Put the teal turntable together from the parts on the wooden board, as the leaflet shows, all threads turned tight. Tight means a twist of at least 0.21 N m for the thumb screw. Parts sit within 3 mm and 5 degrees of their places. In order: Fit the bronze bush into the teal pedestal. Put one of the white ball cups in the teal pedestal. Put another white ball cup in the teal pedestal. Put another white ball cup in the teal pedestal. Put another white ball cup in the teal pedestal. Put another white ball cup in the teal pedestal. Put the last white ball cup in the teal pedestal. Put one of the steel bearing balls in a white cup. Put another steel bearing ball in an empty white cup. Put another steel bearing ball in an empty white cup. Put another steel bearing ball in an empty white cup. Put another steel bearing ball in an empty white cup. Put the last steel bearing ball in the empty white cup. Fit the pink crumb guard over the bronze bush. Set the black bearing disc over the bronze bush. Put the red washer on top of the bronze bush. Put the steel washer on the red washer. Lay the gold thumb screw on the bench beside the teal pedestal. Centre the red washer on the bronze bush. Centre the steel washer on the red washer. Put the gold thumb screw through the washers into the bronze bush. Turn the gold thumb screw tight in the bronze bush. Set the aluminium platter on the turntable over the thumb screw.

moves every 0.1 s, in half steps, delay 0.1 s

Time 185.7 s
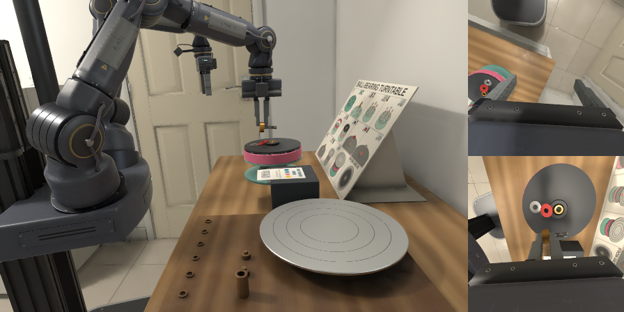C515 R517537464495600500600505499012e453454433 L474515527500600500481500598110e398439523

R467498458500460506500
R467500458498460506500
R467500458498462506500
R467502458498460506500
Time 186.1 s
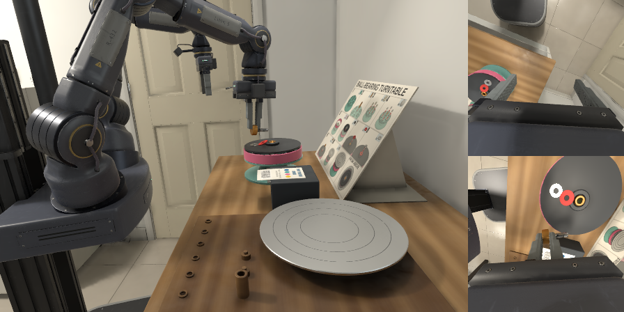C515 R510537456492600497596509527012e450449426 L474515527500600500481500598110e398439523

R467506458498460506500
R467510460498462506500
R469514460496462506500
R471516460496462506500
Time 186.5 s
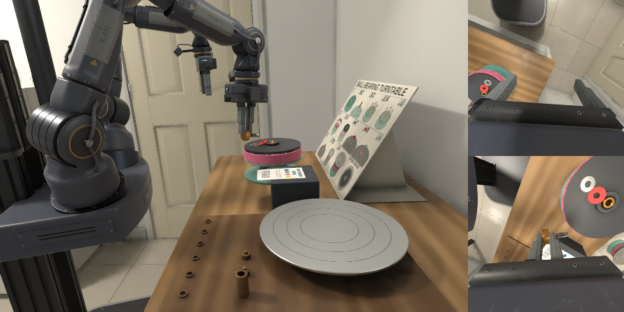C515 R504538448489599493584513552012e448446420 L474515527500600500481500598110e398439523

R471520462496460506500
R472522464496460504500
R474526466496462504500
R474530466496462504500
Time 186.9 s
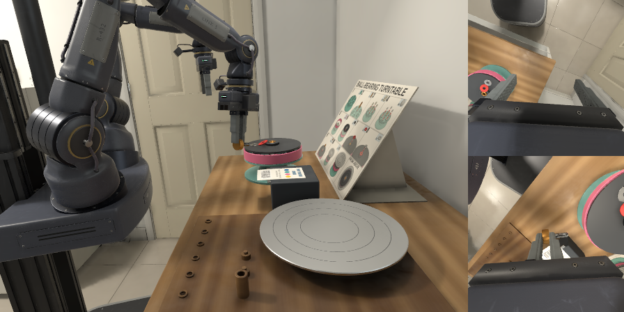C515 R498543440488598487566518573012e447444415 L474515527500600500481500598110e398439523

R476532468496462504500
R476532470494460502500
R478532470494460502500
R478532470494462502500
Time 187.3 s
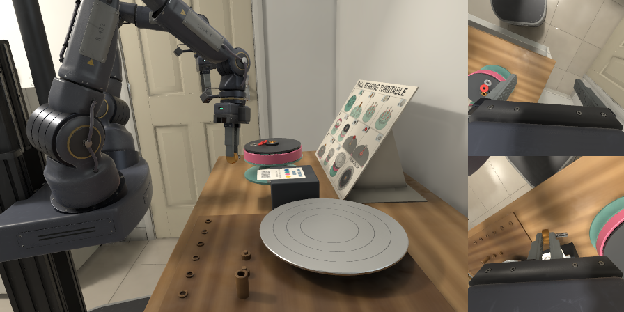C515 R494550434491598480543522588012e447444413 L474515527500600500481500598110e398439523

R480536470494462502500
R480540472494462502500
R480552474496468502500
R482568476498476500500
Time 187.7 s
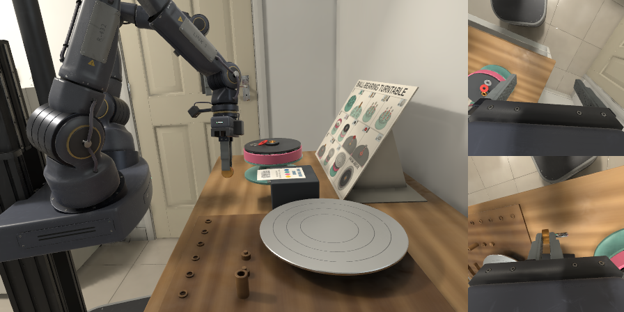C515 R490560427496596474515526595012e448444414 L474515527500600500481500598110e398439523

R488568484498486500500
R494560492
R498540498
R498526500
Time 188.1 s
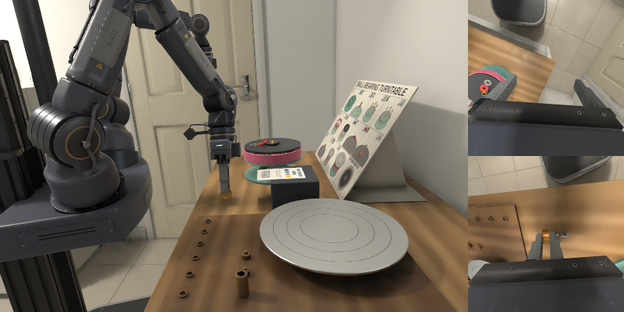C515 R488571425497596472509528596012e453448419 L474515527500600500481500598110e398439523

R498512500
hold
hold
R500500498
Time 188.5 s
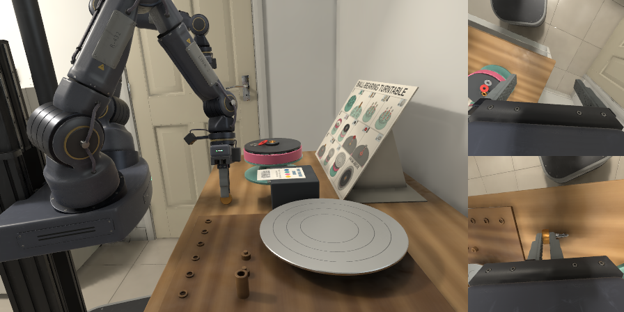C515 R488573425497596473509527596012e455450421 L474515527500600500481500598110e398439523

R500498498500500500513
hold
hold
hold
hold
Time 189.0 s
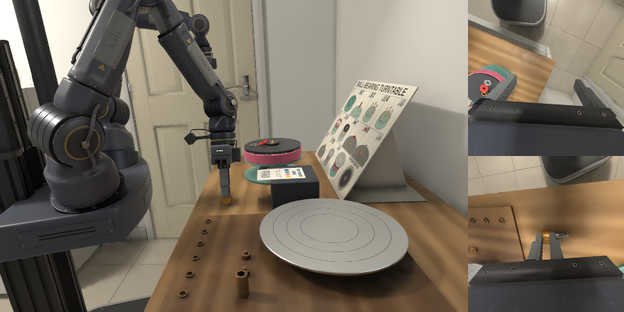C515 R488573425497596473509527596023e455450420 L474515527500600500481500598110e398439523

hold
R498496498
R498484502
R500468508500500500521
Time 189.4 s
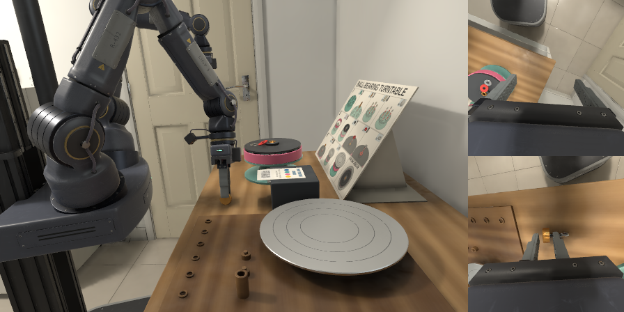C515 R488573425497596473509527596025e454449420 L474515527500600500481500598110e398439523

R506440516502500498500
R512416522502500496500
R520404532506500490500
R527408542510498484500
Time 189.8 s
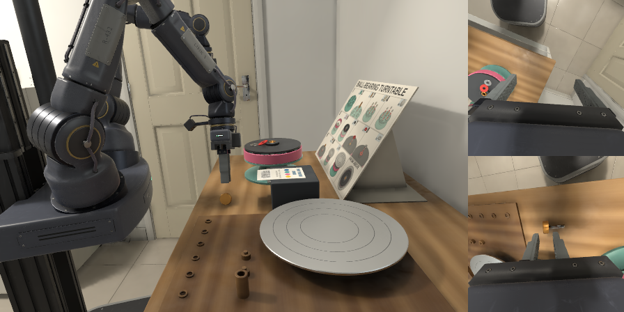C515 R490562428499597474509526596029e449445415 L474515527500600500481500598110e398439523

R539426561512498480500
R549446579514498478500
R553476591514498478500
R557490599514496476500
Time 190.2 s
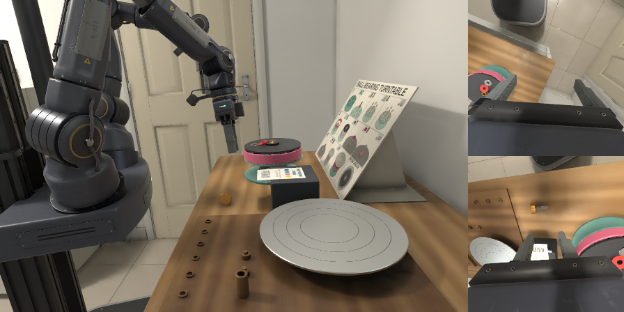C515 R497547440511598482511517598046e442441412 L474515527500600500481500598110e398439523

R555498601512496478500
R555498599514496478500
R555502597514498480500
R551506587512498482500
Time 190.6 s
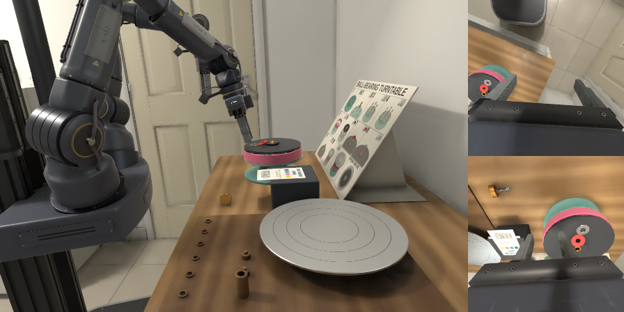C515 R509545461526596491510506599046e444445423 L474515527500600500481500598110e398439523

R537512562
R522514536
R510512514500500498500
R502504502
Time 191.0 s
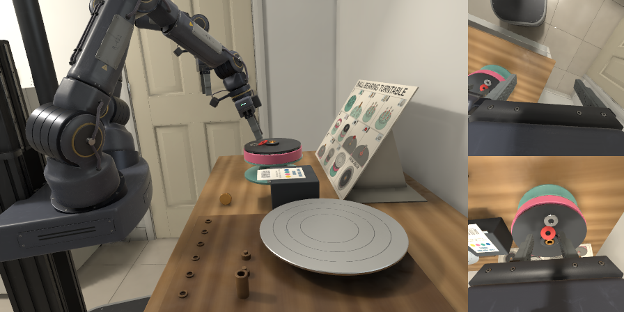C515 R517548475533594496510500600046e448451432 L474515528500600500481500598110e398439523

hold
hold
R502506496502498500500
R506516496502498502500
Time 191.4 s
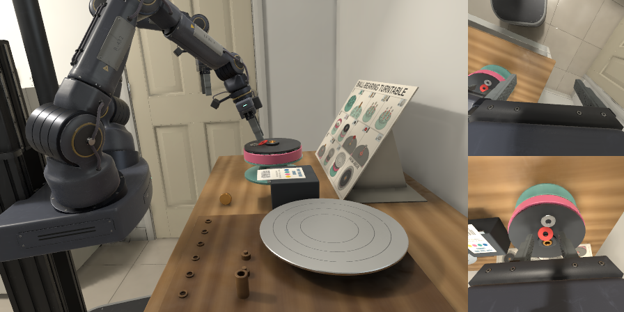C515 R517548475534594496510500600046e448451433 L474515527500600500481500598110e398439523

R506520496
R504518496500498502500
R502510496
hold
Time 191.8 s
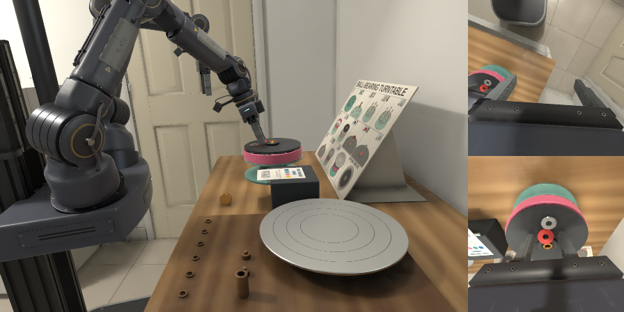C515 R519552475533594497509500600046e450453433 L474515527500600500481500598110e398439523

hold
R498498500500500500460
R498498500500500500460
R498498498500500500460
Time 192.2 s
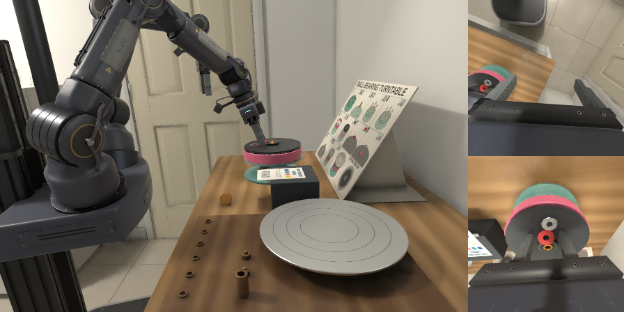C515 R519552475533595497508500600046e451453433 L474515527500600500481500598110e398439523

hold
R498498498500500500465
hold
R498496498
R498486498502500502500
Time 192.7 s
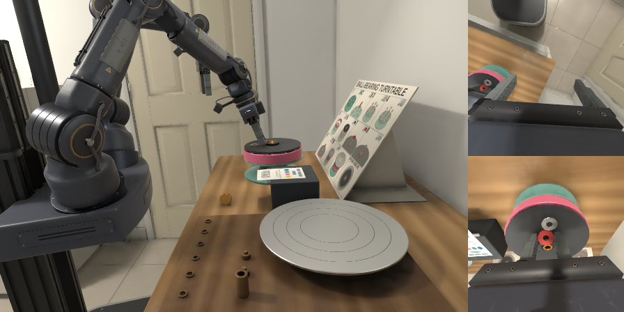C515 R519552475532595497508500600031e451453433 L474515527500600500481500598110e398439523

R498474498502500504500
R506468498502500516500
R516468498502500528500
R526470496504500536500
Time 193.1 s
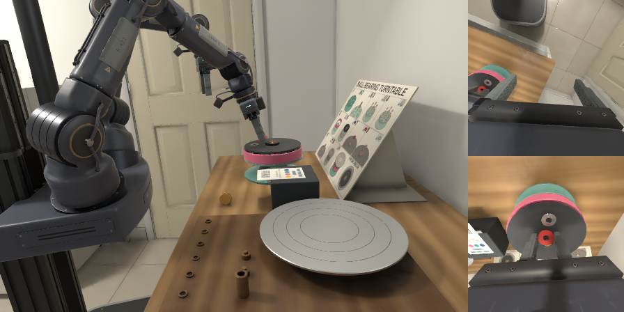C515 R520548475526597498508500600031e455454429 L474515527500600500481500598110e398439523

R526470496504500536500
R522474494504500530500
R518478496502500520500
R510486498502500510500
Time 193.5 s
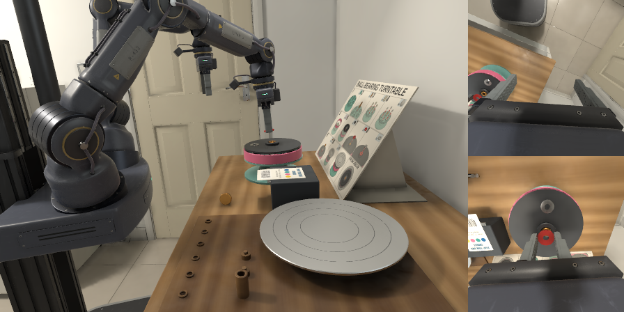C515 R524543475504600500508500600031e464459427 L474515527500600500481500598110e398439523

hold
hold
hold
R498514498
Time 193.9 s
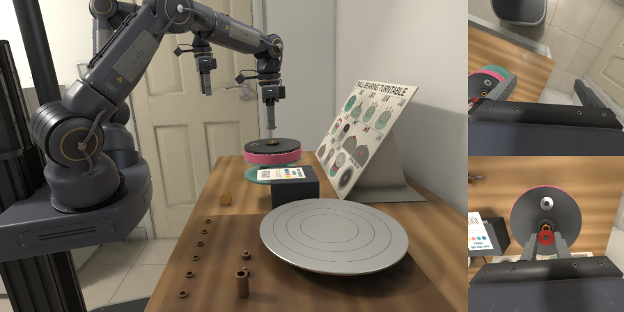C515 R526541475500600500508500600031e466461427 L474515527500600500481500598110e398439523

R498528498
R500540498
R500542498
R498536498
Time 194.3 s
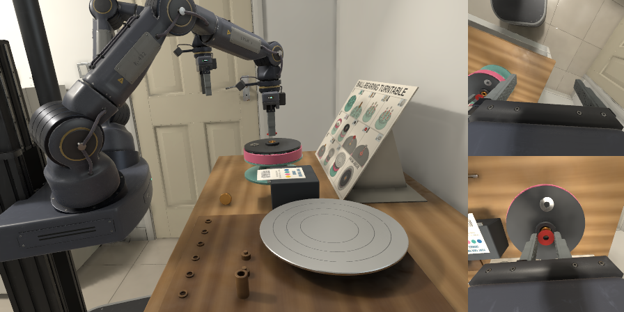C515 R526547475500600500508500600031e467462428 L474515527500600500481500598110e398439523

R498524498500500500511
hold
hold
hold
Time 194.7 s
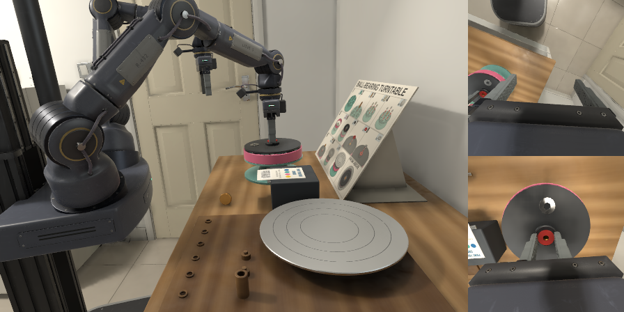C515 R526551474500600500508500600039e469464429 L474515527500600500481500598110e398439523

hold
hold
R498496498
R494486500
R486476502
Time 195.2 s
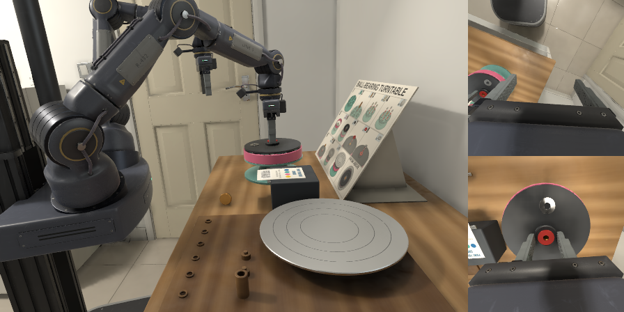C515 R526551474500600500508500600042e469464429 L474515527500600500481500598110e398439523

R456478507
R430490511
R432500513
R452506507
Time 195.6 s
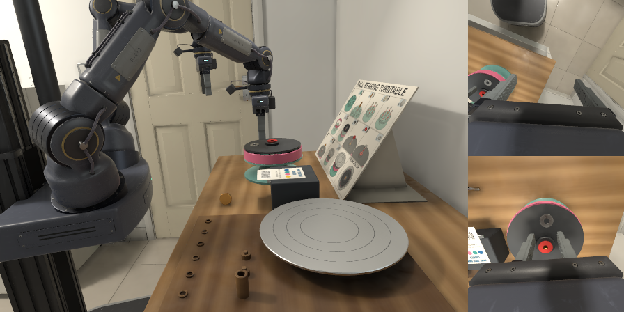C515 R516548476500600500508500600042e464459428 L474515527500600500481500598110e398439523

R476504502
R490502500500500500500
hold
hold
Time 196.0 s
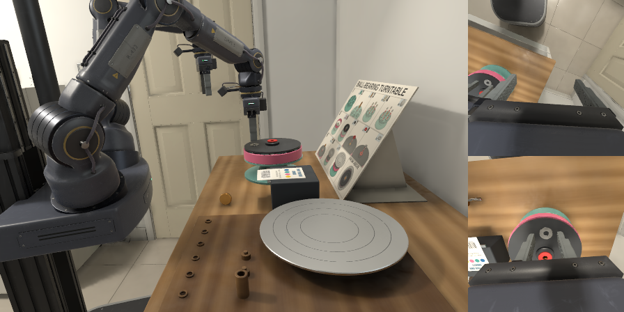C515 R512549477500600500508500600042e460457428 L474515527500600500481500598110e398439523

R500510498
R500520498
R498524498
R498518498
R498510498
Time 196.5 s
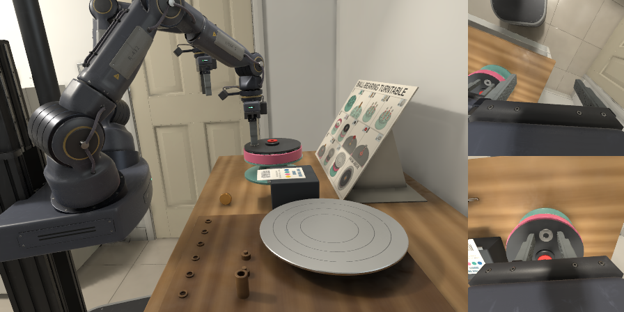C515 R512552477500600500508500600042e461458429 L474515527500600500481500598110e398439523

hold
hold
R498498498500500500460
R498498498500500500460
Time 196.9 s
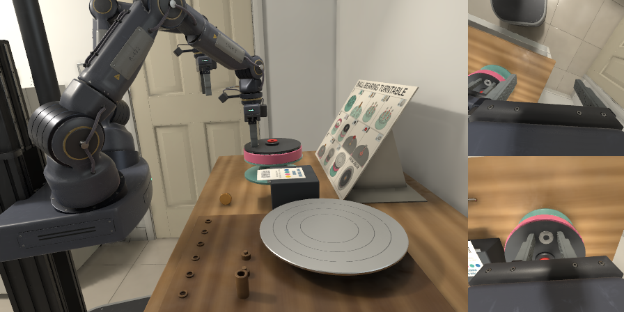C515 R512554477500600500508500600042e462458429 L474515527500600500481500598110e398439523

R500498498500500500460
hold
R498500498500500500472
hold
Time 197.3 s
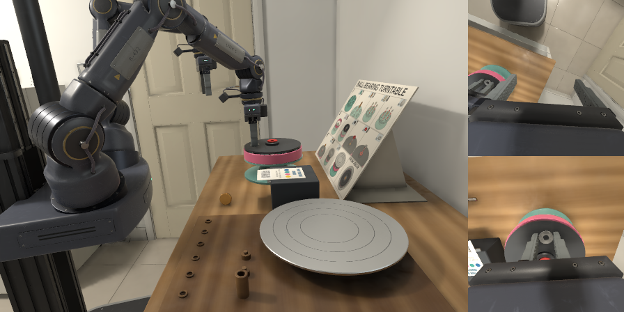C515 R512554477500600500508500600027e462458429 L474515527500600500481500598110e398439523

R498492498
R498480498
R506462498
R520448494
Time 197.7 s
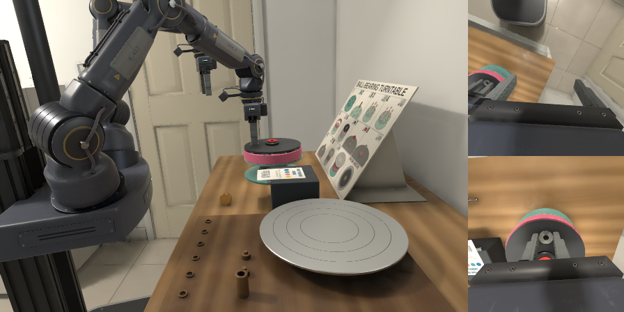C515 R512552477500600500508500600027e462458429 L474515527500600500481500598110e398439523

R538446491
R554456485
R554470487
R542480489
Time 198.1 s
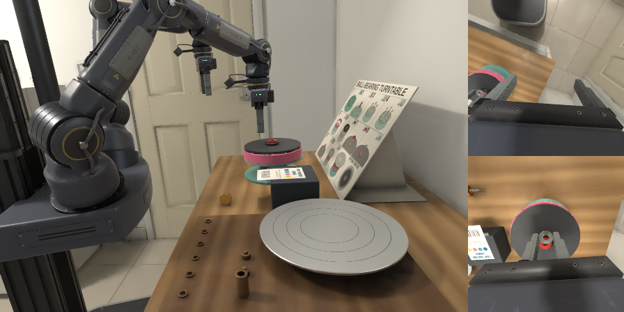C515 R519542476500600500508500600027e463458427 L474515527500600500481500598110e398439523

R526486492
hold
hold
hold
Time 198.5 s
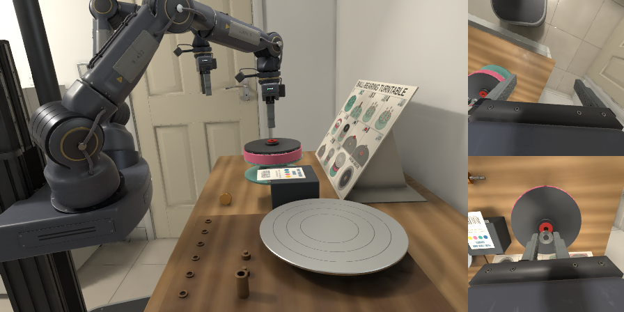C515 R526540474500600500508500600027e466461427 L474515527500600500481500598110e398439523

R498512498
R498528498
R498542498
R500542498
